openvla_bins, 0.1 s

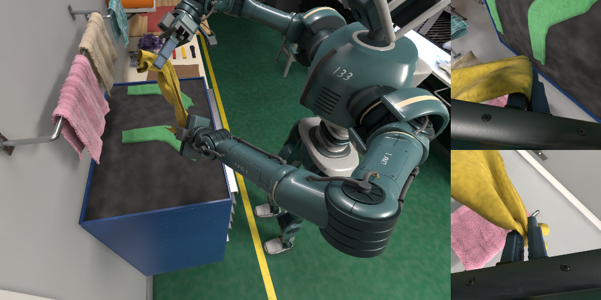R -164 -211 555, -47 87 -14, 57 18 -80, 7. L -138 -52 680, -58 -19 79, -23 97 6, 4. Base. Camera 1639, 4 -62 -79

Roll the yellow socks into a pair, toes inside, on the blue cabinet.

130 130 128 128 128 128 15 128 129 128 120 126 139 9 128 128 128
